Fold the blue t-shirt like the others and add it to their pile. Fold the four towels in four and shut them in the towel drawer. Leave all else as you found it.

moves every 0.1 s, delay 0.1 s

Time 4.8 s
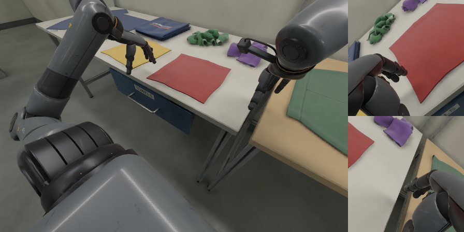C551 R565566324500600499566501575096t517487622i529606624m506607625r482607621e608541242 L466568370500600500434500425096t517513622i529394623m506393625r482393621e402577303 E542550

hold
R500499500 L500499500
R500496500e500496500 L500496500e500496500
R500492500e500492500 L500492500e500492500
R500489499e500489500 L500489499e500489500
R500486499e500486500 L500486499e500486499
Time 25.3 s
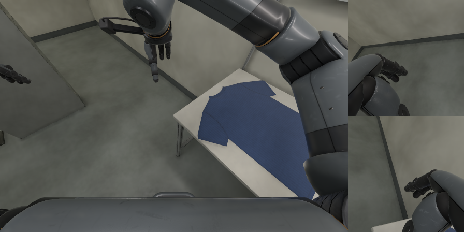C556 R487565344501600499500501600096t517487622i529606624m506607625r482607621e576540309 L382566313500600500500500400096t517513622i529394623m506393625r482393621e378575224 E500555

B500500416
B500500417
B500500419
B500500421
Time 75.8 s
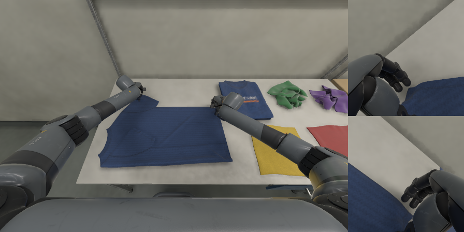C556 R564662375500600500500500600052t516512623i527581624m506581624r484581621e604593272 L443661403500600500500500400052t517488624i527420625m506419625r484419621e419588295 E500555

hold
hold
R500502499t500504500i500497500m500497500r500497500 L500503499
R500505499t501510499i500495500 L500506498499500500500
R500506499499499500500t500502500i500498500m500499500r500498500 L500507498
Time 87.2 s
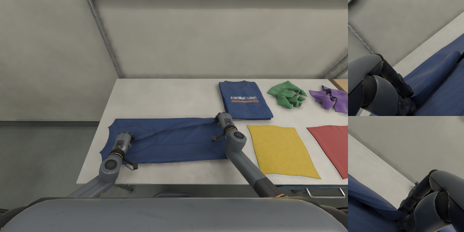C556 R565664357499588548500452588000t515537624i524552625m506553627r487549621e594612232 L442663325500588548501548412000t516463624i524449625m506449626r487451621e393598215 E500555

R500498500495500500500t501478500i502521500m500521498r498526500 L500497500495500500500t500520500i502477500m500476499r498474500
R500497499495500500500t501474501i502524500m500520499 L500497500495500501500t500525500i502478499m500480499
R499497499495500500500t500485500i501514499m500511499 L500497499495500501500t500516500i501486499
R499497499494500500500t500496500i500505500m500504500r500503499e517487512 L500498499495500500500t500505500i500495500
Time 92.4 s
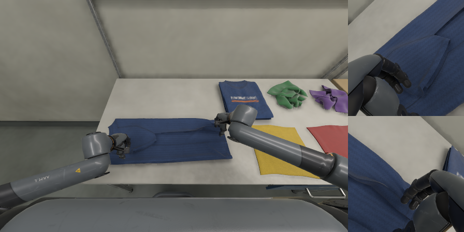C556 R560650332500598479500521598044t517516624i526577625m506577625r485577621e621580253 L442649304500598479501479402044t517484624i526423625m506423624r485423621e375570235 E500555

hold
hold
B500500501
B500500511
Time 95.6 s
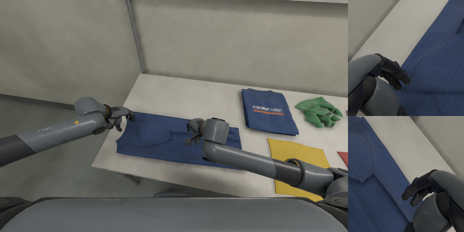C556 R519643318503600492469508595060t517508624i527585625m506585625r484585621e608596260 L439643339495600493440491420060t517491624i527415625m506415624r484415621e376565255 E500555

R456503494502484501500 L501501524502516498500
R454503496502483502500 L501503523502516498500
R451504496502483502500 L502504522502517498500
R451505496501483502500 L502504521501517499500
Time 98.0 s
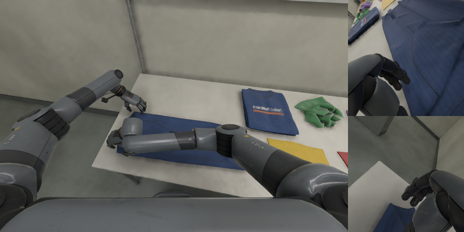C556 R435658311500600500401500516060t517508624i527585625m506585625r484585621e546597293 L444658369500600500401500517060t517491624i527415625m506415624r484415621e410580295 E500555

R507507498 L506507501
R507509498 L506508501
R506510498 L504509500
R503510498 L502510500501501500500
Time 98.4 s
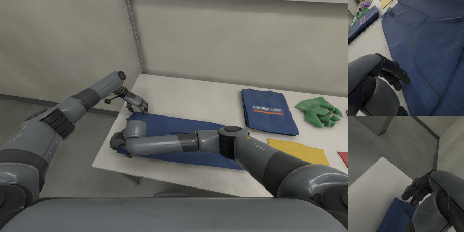C556 R437662310500600499402500517060t517508624i527585625m506585625r484585621e548599292 L447662369500600500401500517060t517491624i527415625m506415624r484415621e412581296 E500555

R502509499 L500509500
R501507500 L500507500500500500500
R500505500 L500505500
L500503500
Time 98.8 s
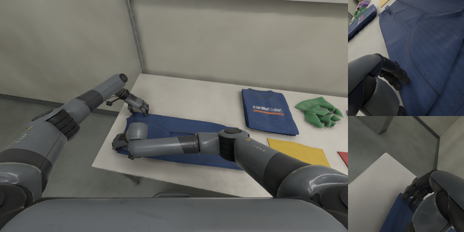C556 R438665310500600500402500517060t517508624i527585625m506585625r484585621e548600291 L447665369500600500401500517060t517491624i527415625m506415624r484415621e415582296 E500555

hold
hold
hold
R501502500 L500501500
R501503500 L500502500
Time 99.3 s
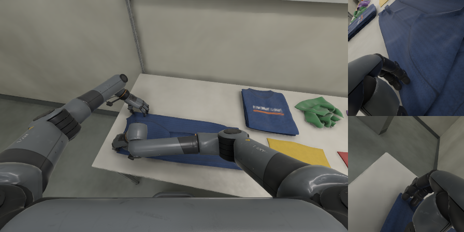C556 R438666310500600500402500517060t517508624i527585625m506585625r484585621e548600291 L447666369500600500401500517060t517491624i527415625m506415624r484415621e415582297 E500555

R500503500 L501503500
R499503500 L501503500
R500503500 L500503500m500500501
R500503500
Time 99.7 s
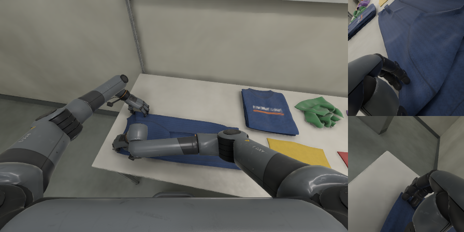C556 R438667310500600500402500517060t517508624i527585625m506585625r484585621e548600290 L447667369500600500401500517060t517492624i527415625m506414624r484415621e416583297 E500555

R500503500 L499502500
R500503500
R500504500 L500502500
L500503500m500501500
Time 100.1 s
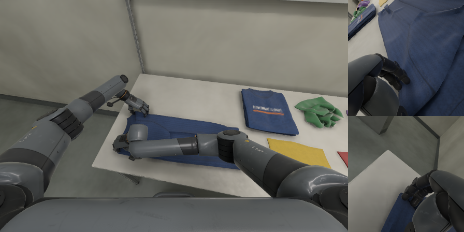C556 R438668310500600500401500517060t516508623i527585625m506585625r484585621e547601290 L447667369500600500401500517061t517492624i527415625m506414625r484415621e417583297 E500555

hold
L499503500
R501503501t501501500
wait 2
Rt501506500i500496500m500495500r500495500 Lt500495500i499505500m500505500r500505500
L499503500
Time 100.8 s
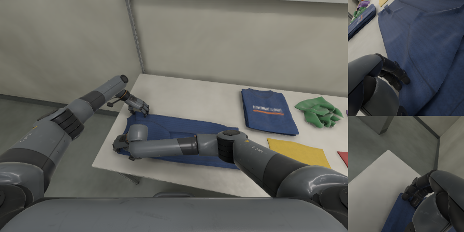C556 R438668310500600500401500517059t516508623i527584625m506584625r484584621e547601290 L447667369501600500402501517059t517491624i527416625m506415625r484416621e417583297 E500555

Ri500496500m500495500r500495500 L499504500t500495500i499505500m500505500r500505500
Rt500505500i500495500m500495500r500495500 Lt500496500i500505500m500505500r500505500
R500504501t500505500i500495500m500495500r500495500 Lt500496500i500505500m500505500r500505500
Ri500495500m500495500r500495500 Lt500496500i500505500m500505500r500505500
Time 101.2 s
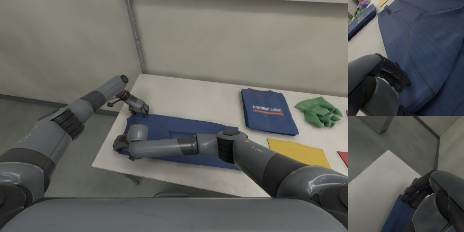C555 R438668310500600500401500517050t516512623i526579625m506578625r485577621e547601291 L447667369501600500402501517048t517485624i526422625m506421624r485423621e417583298 E500555

Rt500505500i500495500m500495500r500495500 Lt500496500i500505500m500505500r500505500
Ri500495500m500495500r500496500 Lt500496500i500505500m500505500r500505500
R501503501t501505500i499494500m500495500r500496500 Lt500496500i500505500r500505500
Rt501505500i499494500m500495500r500496500 L498504500t500496500i500505500m500504500r500505500
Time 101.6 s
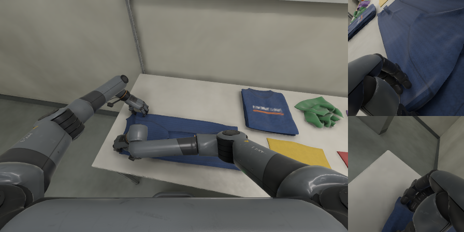C555 R438668310500600500401500517041t516515623i526574625m506572625r485572621e547601291 L447667369501600500401501517039t517481624i526426625m506426624r485429621e417583298 E500555

R501504501t501505500i499494500m500495500r500496500 Lt500496500i500505500m500504500r500505500
Rt500505500i499494500m500495500r500496500 Lt500496500i500505500m500504500r500505500
Rt500505500i499494500m500495500r500496500 Lt500496500i500505500m500504501r500505500
Rt500505500i499494500m500495500r500496500 Lt500495500i500505500m500504501r500505500
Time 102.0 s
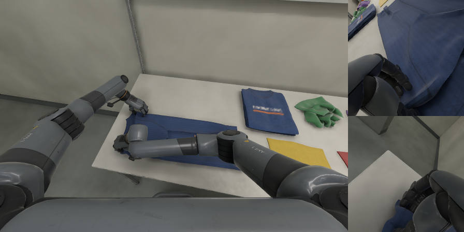C555 R438668310500600500401500517032t516518624i525567625m506566625r486567621e547601291 L447667369501600500402501517030t517477624i526431625m506429624r486435621e417583298 E500555

Rt501506500i499494500m500495500r500496500 Lt500495500i500505500m500504500r500505500
Rt501506500i499493500m500495500r500496500 Lt500495500i499505500m500505500r500505500
Rt501506500i499493500m500495500r500496500 Lt500495500i499506500m500505500r500505500
R501504501t500507500i499493500m500494500r500496500 Lt500495500i499506500m500505500r500505500
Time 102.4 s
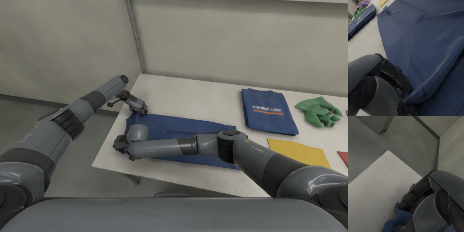C555 R438668310500600500401500517022t516522624i525560625m506560625r486563621e547601291 L447667369501600500402501517020t517471624i525436625m506434625r486441621e417583298 E500555

Rt500507500i499492499m500494500r500495500 Lt500495500i499506500m500505500r500505500
R501504501t501508500i499492499m500494500r500495500 Lt500494500i499507500m500505500r500505500
Rt501508500i499492499m500494500r500495500 Lt500494499i499507499m500505500r500505500
Rt501504499i499493498m500493499r500495500 Lt500493499i499508499m500505500r500505500
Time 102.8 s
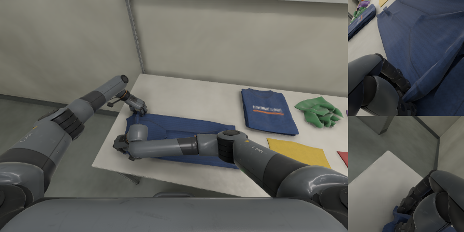C555 R438668310500600500401500517011t516526625i524553626m506554626r486557621e547601291 L447667369501600500402501517010t517467624i524442626m506439625r487447621e417583298 E500555

Rm500493499r500495500 Lt500493499i499508499m500505500r500506500
Rt502520495i499490497m500494497r501491500 Li499507499m500505500
Rt505536487i499483492m500492494 Lt500494500i500502499m500506500
Rt507547478i498476488m500488492 L498504500t500497500m500506500
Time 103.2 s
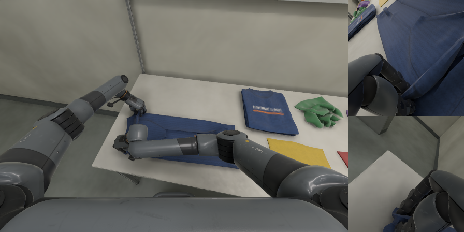C555 R438668310500600500401500517005t515528624i524550625m506551625r487550622e547601291 L447667369501600500402500517003t517464624i524446626m506444625r487453621e417583298 E500555

Ri498476487 Lt500498499m500506499
Lt501483494i499512496m500505497
Rt508544478i498475486m500485492 Lt504468486i498520492m500508495
Lt507456476i498527487m500512493
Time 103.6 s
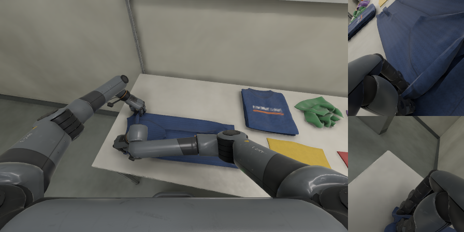C555 R438668310500600500401500517004t515530624i524549625m506552625r487549622e547601291 L447667369500600500401500517000t516462624i524447625m506446625r487453621e417583297 E500555

Ri498475486
Rt508545477
R500503501
Li498527486
R500504501
R501504501m500484491
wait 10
R502500501 L500499500
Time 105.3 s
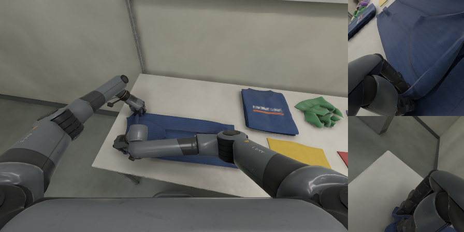C555 R438668310500600500401500517003t515531624i524549624m506552626r487549622e547601291 L447667369500600500401500517000t516461624i524447625m506446625r487453621e417583297 E500555

R505494501 L502495500
R507488500 L506489499
R508482498 L509483498
R511478498 L511478497
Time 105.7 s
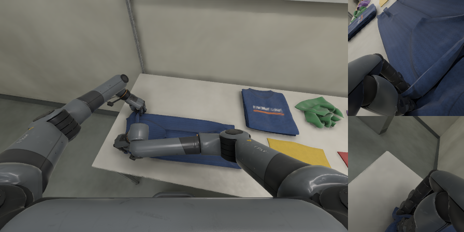C556 R440664309500600500402500517002t514532623i524549624m506552626r487548622e552600291 L449664368500600500401500517000t516461624i524447626m506446625r487453621e413582295 E500555

R513476498 L513477497
R514477498 L515478498500500501500m500514493
R515478498500500501500 L515479498t508459476
R516479498 L517479498500500501500
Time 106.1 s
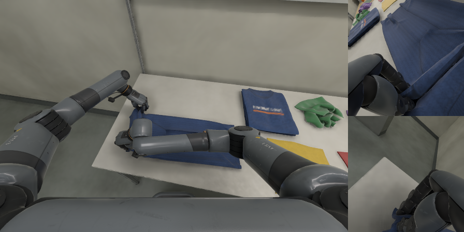C556 R446654309500600500402500517002t514532623i524549624m506552626r487548621e559598293 L454654368498600501401498517000t515460624i524447625m506445625r487453621e408580294 E500555

R517479497500500501500 L517478498
R517479497500500502500 L519479497500500501500
R518480497 L519480497500500502500e498490504
R519481497500499501500 L519481497
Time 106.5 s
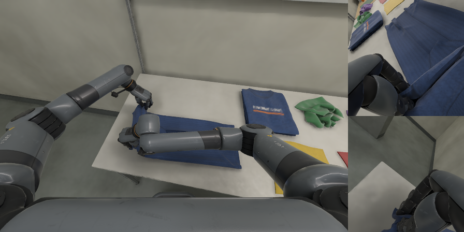C556 R453644308497600500402497518002t514532623i524549624m506552626r487548621e568596294 L462644367497600501402496517000t515460624i524447625m506445625r487453621e407576295 E500555

R519481498501499501500 L519481498500500501500
R519482498501500502500 L520482498500500501500
R519483497 L521482497500500502500
R520483497500500501500 L521482497
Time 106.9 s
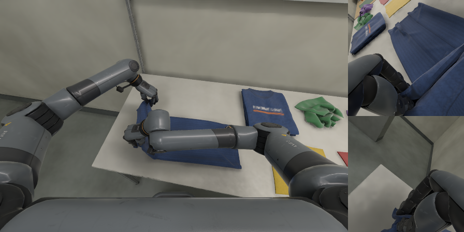C556 R461636307494600501402494517002t514532623i524549624m506552626r487548621e578593293 L470636366494600501402494517000t515460624i524447625m506445625r487453621e408574296 E500555

R521483497500500501500e522488499 L521483497500500501500
R521484497500500502500 L522484497500500502500
R521485497 L522485497501500502500
R520486497500500501500 L521487497
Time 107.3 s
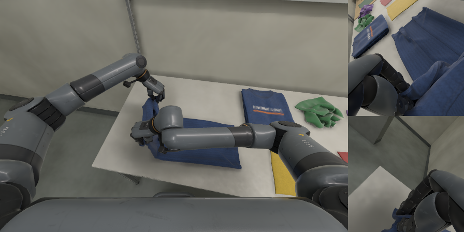C556 R470629306491600502402491517002t514532623i524549624m506552626r487548621e588589291 L480629364491600501402491517000t515460623i524447625m506445625r487453621e410572299 E500555

R518488497 L519488497500500501500
R514491498500499501500 L514491498
R510494499 L510493499500500501500
hold
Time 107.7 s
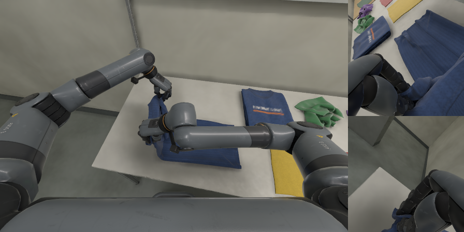C556 R477624305490599502402490517002t514532623i524549624m506553626r487548621e595586289 L487624363490599501402489517000t515460623i524447625m506445625r487453621e413570301 E500555

R501499500 L501499500
L500500500
hold
hold
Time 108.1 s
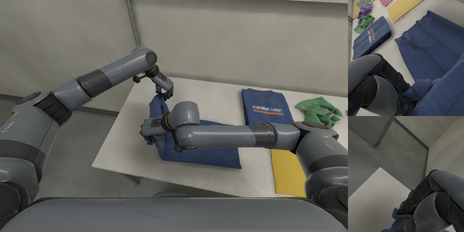C556 R478624305490599502402490517002t514532623i524549624m506553626r487548621e595585289 L488624363489599501402489517000t515460623i524447625m506445625r487453621e414570301 E500555

hold
hold
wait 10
L499500500 B500500498
R499500499 L498500500 B500500497
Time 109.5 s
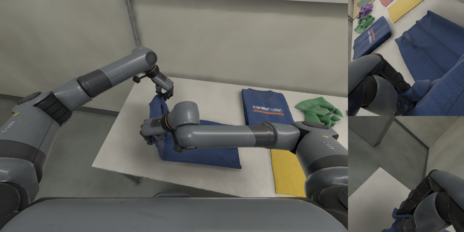C556 R478624305490599502402490517002t514532623i524549624m506553626r487548621e595585289 L488624363489599501402489517000t514460623i524448625m506445625r487453621e413570301 E500555

R498500499 L498500499500499500500 B500500495
R498500499 L497499499 B500500493
R498499499500499500500m500483491 L496499499 B500500492
R497499499500498500500 L495500499500499500500 B500500491
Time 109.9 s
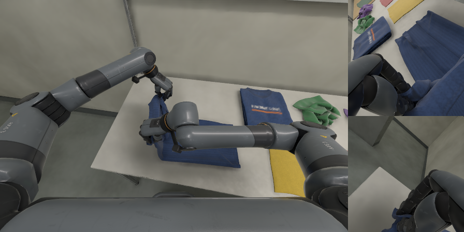C556 R477624304490599501402490516002t513532623i524549624m506553626r487548621e594586289 L486624363489599501402489516000t514460623i524448625m506445625r487453621e412570301 E500555

R495500499 L493500499500498500500 B500500489
R494500498500498500500 L490500499500498500500 B500500488
R494500498500498500500 L489499499500498500500 B500500487
R493500498500497500500 L488499498500498500500e490497495 B500500486
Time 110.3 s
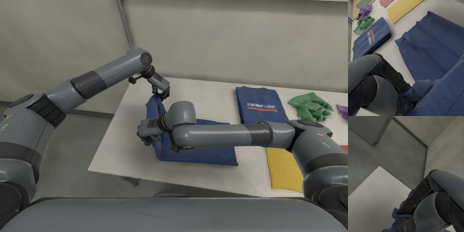C556 R475624304490599501401490513002t513532623i524549624m506552626r487548621e592586291 L482624363489599501401489513000t514460623i524448625m506445625r487453621e409570299 E500555

R492500497500497500500 L486500498500497500500e488496494 B500500484
R491499496500497500500 L485501498500497500500 B500500483
R490499496500497500500 L484500497500497500500 B500500482
R490500497500497500500 L483499497500497500500 B500500482
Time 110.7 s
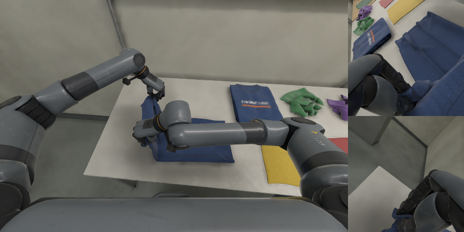C556 R471623302490599501401490509002t513532623i524549624m506552626r487548621e589586293 L476623362489599501401489508000t514460623i524448625m506445625r487453621e404569296 E500555

R489500496500496500500 L482500496500496500500 B500500481
R489500495500496500500 L480500496500496500500 B500500479
R489500495500496501500 L480499495500496500500 B500500478
R489499495500496501500 L480500495499496500500 B500500478
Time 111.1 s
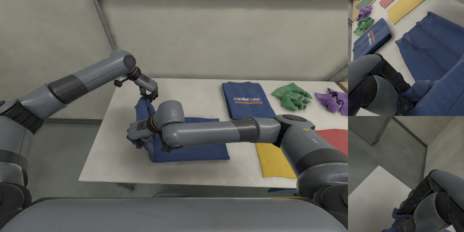C556 R466624301490599500401490503002t513532623i524549624m506553626r487548621e584586295 L467623360489599501401489502000t514460623i524448625m506445625r487453621e398568291 E500555

R487499494500495500500 L479500494499496500500 B500500477
R487500494500495500500 L478500494500496500500 B500500476
R486500493500495500500 L477500494500495500500 B500500476
R486500493500495500500 L476500492500495500500 B500500476
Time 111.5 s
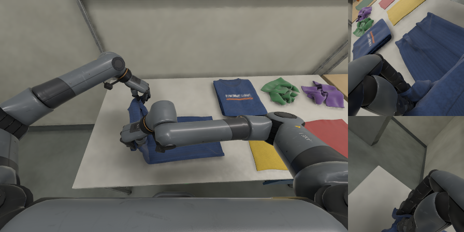C556 R460624298489599499401489496002t513532623i524549624m506553626r487548621e578586298 L458624357490599499401490496000t514460623i524448625m506445625r487453621e392567285 E500555

R487500492500495500500 L475499491500495500500 B500500476
R487499492500495500500 L476499491500495500500 B500500476
R487499492500495500500 L477500491500495500500e486490483 B500500476
R486499492500495500500 L476500491499495501500 B500500475
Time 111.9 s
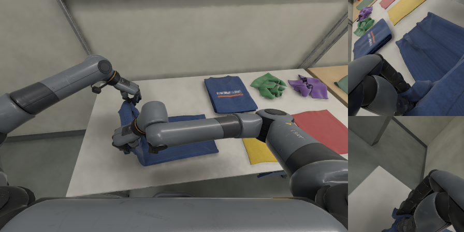C556 R455623295490599498401490488002t513532623i524549624m506553626r487548621e572585301 L447623354490599499401490488000t514460623i524448625m506445625r487453621e385564277 E500555

R487500492500495500500 L476500490499495500500 B500500475
R488500491500495500500 L477500489500495500500 B500500476
R487500490500495500500 L477499489500495500500 B500500477
R487500490500495500500 L477499488500495500500 B500500477
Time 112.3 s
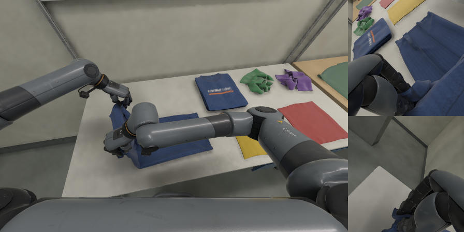C556 R449624291490599497402490481002t513532623i524549624m506553626r487548621e565585302 L437623349490599498403489480000t514460623i524448625m506445625r487453621e380560269 E500555

R488499491500495500500 L477500489500495500500 B500500477
R488499491500495501500 L479500489500495500500 B500500477
R489500491500496501500 L480500489500496500500 B500500478
R490500491501496500500 L480500488499496500500 B500500479
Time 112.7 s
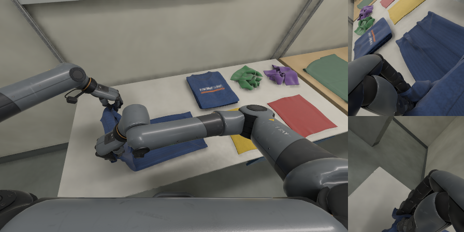C556 R444624287490599497404489474002t513532623i524549624m506553626r487548621e560585303 L427624344490599497404490473000t514460623i524448625m506445625r487453621e376554261 E500555

R490499490500495500500 L480500488500495500500 B500500480
R489500490500495500500 L481499488500495500500 B500500481
R490500490500496500500 L482499488500496500500 B500500482
R492499491500496500500 L483500489500496500500 B500500484
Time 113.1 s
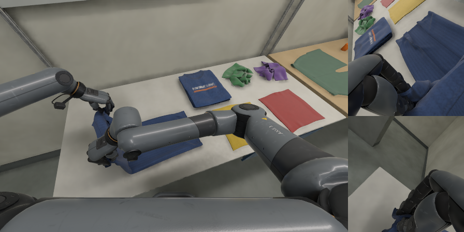C556 R439624283490599496406490467002t513532623i524549624m506553626r487548621e554584304 L419623339490599497406490467000t514460623i524448625m506445625r487453621e374548254 E500555

R492499492500496500500 L485500489500497500500 B500500485
R492500493500497500500 L486500489499497500500 B500500486
R493500493500497500500 L487499490499497500500 B500500486
R494500493500497500500 L488499491500497500500 B500500488
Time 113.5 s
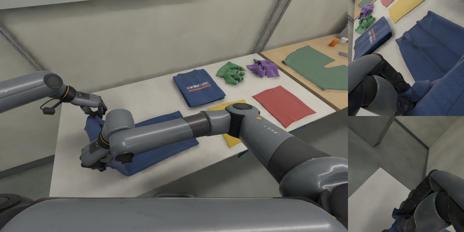C556 R436624280491599496408490462002t513532623i524549624m506553626r487548621e550583304 L412624334490599496408490462000t514459623i524448625m506445625r487453621e374542249 E500555

R495499493500497500500 L490500492500497500500 B500500489
R496499494500497500500 L490500492500497500500 B500500491
R496500495 L491499493 B500500492
R496500495500498500500 L492500493500498500500 B500500494
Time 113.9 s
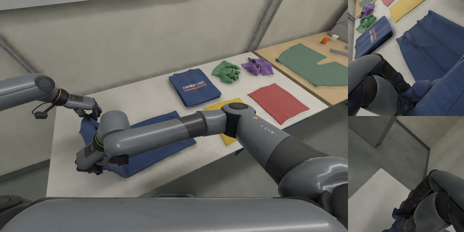C556 R433624277491599495409490459002t513532623i524549624m506553626r487548621e547583304 L408623331491599496410490458000t514459623i524448625m506445625r487453621e374537246 E500555

R496500496 L494500494 B500500496
R497499497500499500500 L495500495500499500500 B500500497
R498499497500499500500 L496500497500499501500
R499500498 L498500498
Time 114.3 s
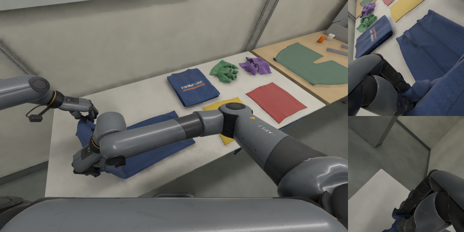C556 R432623275491599495410490457002t513532623i524549624m506553626r487548621e545583304 L406624329490599496411489456000t514459623i524448625m506445625r487453621e374534245 E500555

R500500498 L498499498
R500500498500499501500 L498499498500499500500
R500500499
R500500500500500500500
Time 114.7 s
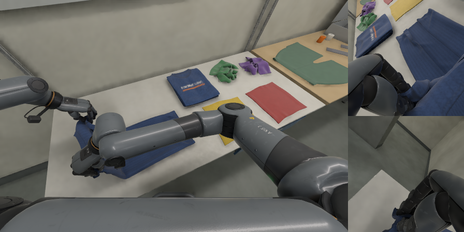C556 R432624275490599495411489456002t513532623i524549624m506553626r487548621e545583303 L405623328490599495411489456000t514459623i524448625m506445625r487453621e375533244 E500555

hold
hold
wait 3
R504497502 L504497502
R509495504500500501500 L509495504500500501500
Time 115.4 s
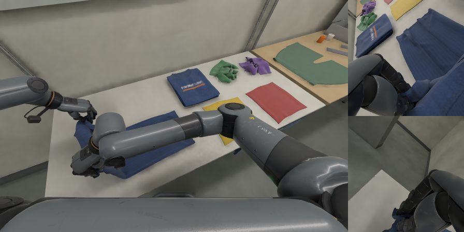C556 R432624275491599495411489456002t513532623i524549624m506553626r487548621e545583304 L405623328490599495411489456000t514459623i524448625m506445625r487453621e375533244 E500555

R514492507499501502500 L515493507499501502500
R517491509499501503500 L519491509498501502500
R520491511499501503500 L523490512499501503500
R522491512498501502500 L524491513499501503500
